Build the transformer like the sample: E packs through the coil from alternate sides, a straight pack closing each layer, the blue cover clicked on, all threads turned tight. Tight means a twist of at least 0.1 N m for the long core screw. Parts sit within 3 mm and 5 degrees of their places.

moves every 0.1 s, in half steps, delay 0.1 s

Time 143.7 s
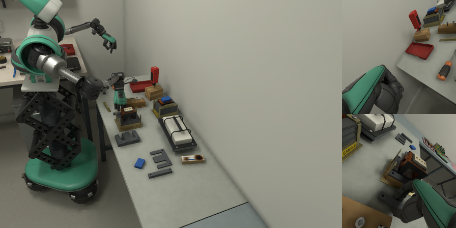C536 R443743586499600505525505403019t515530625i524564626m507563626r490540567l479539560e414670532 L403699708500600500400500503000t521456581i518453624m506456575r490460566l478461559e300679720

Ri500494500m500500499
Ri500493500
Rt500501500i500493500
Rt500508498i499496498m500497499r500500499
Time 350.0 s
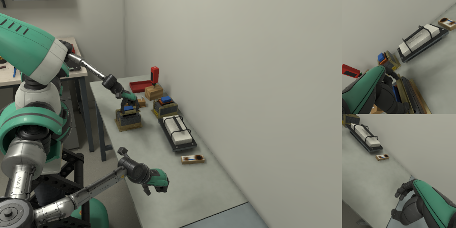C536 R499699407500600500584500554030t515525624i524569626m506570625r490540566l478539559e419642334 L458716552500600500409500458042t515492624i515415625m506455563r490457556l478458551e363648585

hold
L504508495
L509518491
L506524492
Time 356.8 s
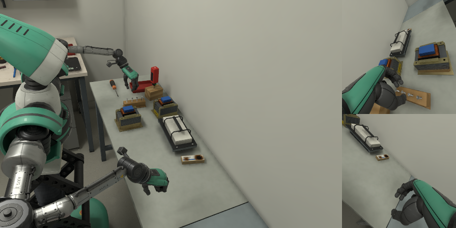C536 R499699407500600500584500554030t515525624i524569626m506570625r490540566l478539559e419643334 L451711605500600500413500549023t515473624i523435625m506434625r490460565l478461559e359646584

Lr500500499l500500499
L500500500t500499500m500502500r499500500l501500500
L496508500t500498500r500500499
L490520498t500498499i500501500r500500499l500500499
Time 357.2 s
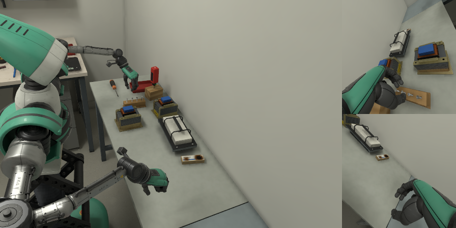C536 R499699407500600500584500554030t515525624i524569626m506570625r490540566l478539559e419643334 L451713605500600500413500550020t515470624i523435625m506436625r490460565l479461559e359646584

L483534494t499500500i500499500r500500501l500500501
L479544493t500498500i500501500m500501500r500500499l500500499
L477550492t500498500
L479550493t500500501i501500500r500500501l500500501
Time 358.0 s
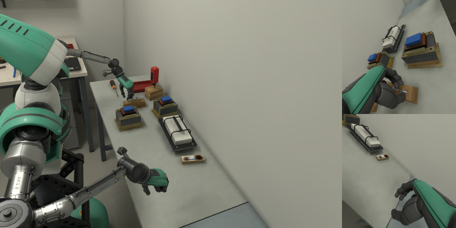C536 R499699407500600500584500554030t515525624i524569626m506570625r490540566l478539559e419643334 L445728603500600500413500550017t515469624i523437625m506437625r490460566l478461560e357647584

L500512500
hold
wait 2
Lt500496500i500504500m500504500
Lm500505500
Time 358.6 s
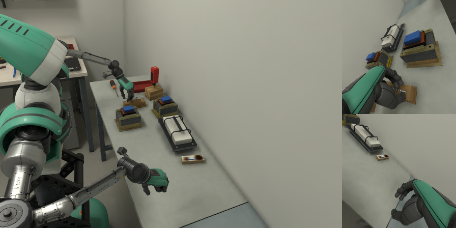C536 R499699407500600500584500554030t515525624i524569626m506570625r490540566l478539559e419643334 L445730603500600500413500550016t515469624i524438625m506438625r490460566l478461560e358647584

Lt500496500i500504500m500505500
Lt500496500i500504500m500505500
Lt500498500i500502500m500501500
Lt500498499m500501499r500500499l501500499
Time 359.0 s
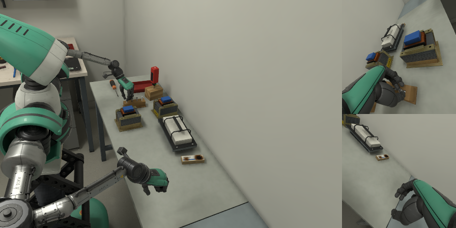C536 R499699407500600500584500554030t515525624i524569626m506570625r490540566l478539559e419643334 L445730603500600500413500550007t515465624i524442625m506443626r490460566l478461560e358647584

Lr500500498l501500498
Lt500497499i500501500m500503499r500500497l501500497
Lt500498500
Lr500499498
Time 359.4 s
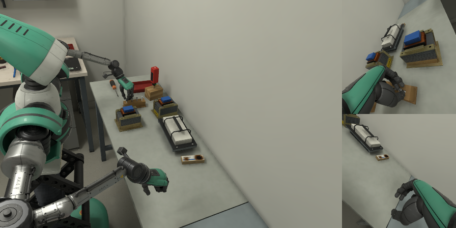C536 R499699407500600500584500554030t515525624i524569626m506570625r490540566l478539559e419643334 L445730603500600500413500550006t516464624i524443625m506443625r490460563l479461557e358647584

hold
L500494500
L500478500t499497499
L500462500
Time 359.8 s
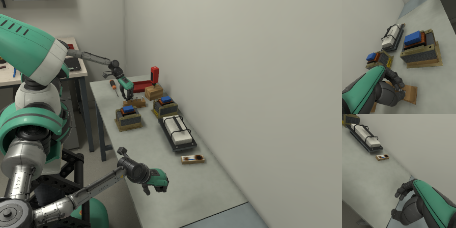C536 R499699407500600500584500554030t515525624i524569626m506570625r490540566l478539559e419643334 L445728603500600500413500550005t516464624i523444625m506443625r490459562l479461557e357646584

L498454499
L498456499
L500456500
L500456487500504500500
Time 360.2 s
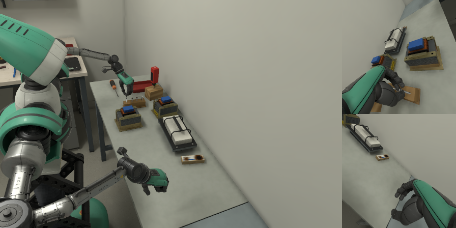C536 R499699407500600500584500554030t515525624i524569626m506570625r490540566l478539559e419643334 L445718603500600500413500550005t515464624i523444625m506443625r490459562l479461557e354644583

L493452457500516500500
L486450430500528500500
L484448411500534500500
L482448404500538500500
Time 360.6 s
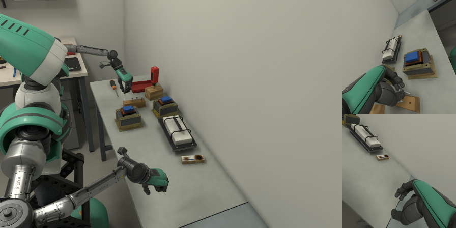C536 R499699407500600500584500554030t515525624i524569626m506570625r490540566l478539559e419643334 L443708590500600501423500564005t515464624i523444625m506443625r490459562l479461557e349642582

L481450401499540502500
L482458404499538502500e488502497
L484476409497536501500
L489500429497530501500
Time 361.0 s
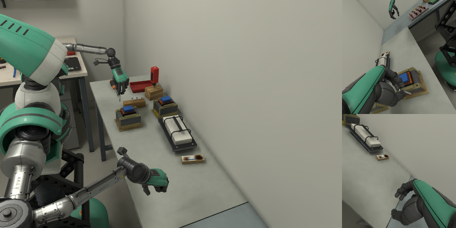C536 R499699407500600500584500554030t515525624i524569626m506570625r490540566l478539559e419643334 L439699570500600501443499582005t515464624i523444625m506443625r490459562l479461557e346641581

L494530460
L499540488
L500526500
hold
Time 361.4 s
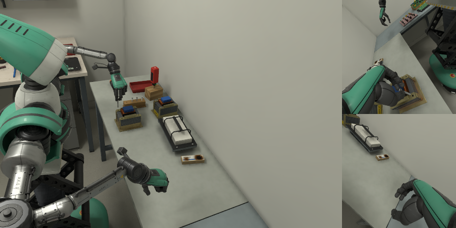C536 R499699407500600500584500554030t515525624i524569626m506570625r490540566l478539559e419643334 L438706565500600500449500586005t515464624i523444625m506443625r490459562l479461557e347641581

hold
hold
hold
hold
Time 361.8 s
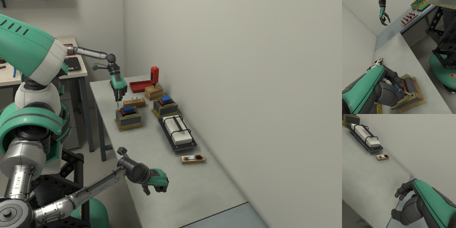C536 R499699407500600500584500554030t515525624i524569626m506570625r490540566l478539559e419643334 L438705565500600500449500586005t515464624i523444625m506443625r490459562l479461557e347641581

L501498503
hold
hold
L496504500
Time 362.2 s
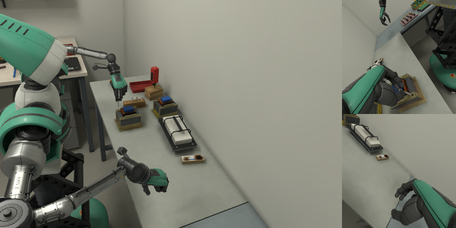C536 R499699407500600500584500554030t515525624i524569626m506570625r490540566l478539559e419643334 L438705565500600500449500586005t515464624i523444625m506443625r490459562l479461557e347641581

L493510501
L490512502
L490510502
L495506502
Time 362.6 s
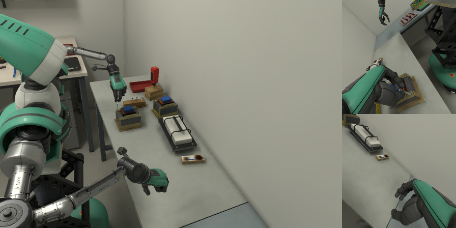C536 R499699407500600500584500554030t515525624i524569626m506570625r490540566l478539559e419643334 L436707566500600500449500586005t515464624i523444625m506443625r490459562l479461557e346641581

hold
L500500500
hold
hold
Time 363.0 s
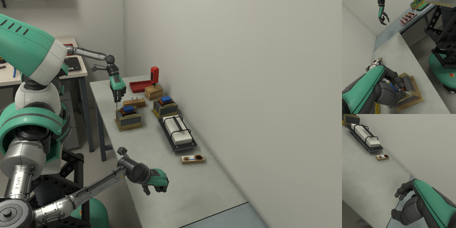C536 R499699407500600500584500554030t515525624i524569626m506570625r490540566l478539559e419643334 L436708566500600500449500586005t515464624i523444625m506443625r490459562l479461557e346641581

L503502497
L506504496
L506504496
L505504498
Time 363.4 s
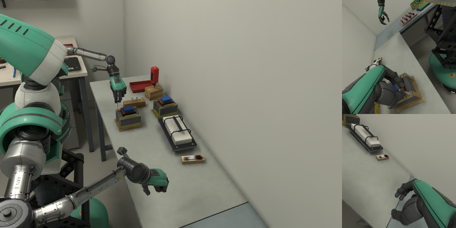C536 R499699407500600500584500554030t515525624i524569626m506570625r490540566l478539559e419643334 L437708565500600500449500586005t515464624i523444625m506443625r490459562l479461557e347641581

L504506500
L502506501
L503504499
L503504499
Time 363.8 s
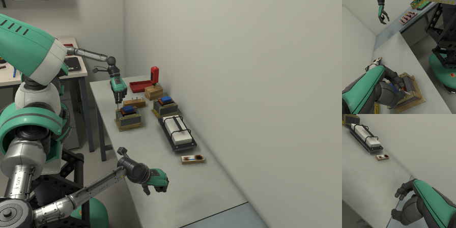C536 R499699407500600500584500554030t515525624i524569626m506570625r490540566l478539559e419643334 L438710565500600500449500586005t515464624i523444625m506443625r490459562l479461557e348642582

hold
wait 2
L500502500
L498506499
L498508499
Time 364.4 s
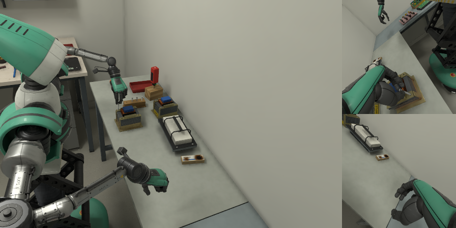C536 R499699407500600500584500554030t515525624i524569626m506570625r490540566l478539559e419643334 L438711565500600500449500586005t515464624i523444625m506443625r490459562l479461557e348642582

L500508500
hold
hold
hold
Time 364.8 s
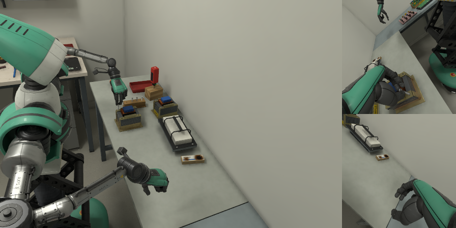C536 R499699407500600500584500554030t515525624i524569626m506570625r490540566l478539559e419643334 L438712565500600500449500586005t515464624i523444625m506443625r490459562l479461557e349642582

L505502504t500498500
L507504510
L500506513
L492506512
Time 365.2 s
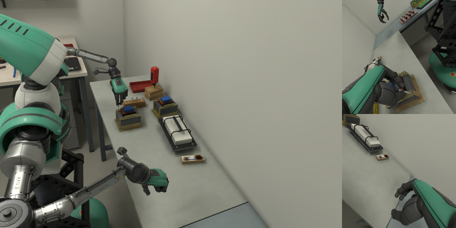C536 R499699407500600500584500554030t515525624i524569626m506570625r490540566l478539559e419643334 L439713567500600500449500586005t515464625i523444625m506443625r490459562l479461557e350642582

L487504505t500498499
L486506496r500500501
L492506490
L500506487
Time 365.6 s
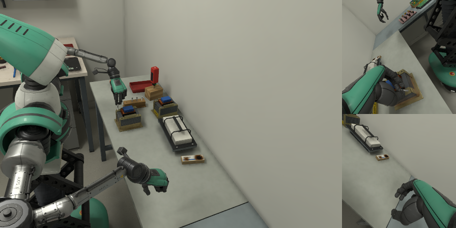C536 R499699407500600500584500554030t515525624i524569626m506570625r490540566l478539559e419643334 L436714567500600500449500586005t516463624i523444625m506443625r490459563l479461557e348642581

L507506490
L511506494
L512504503
L508504510
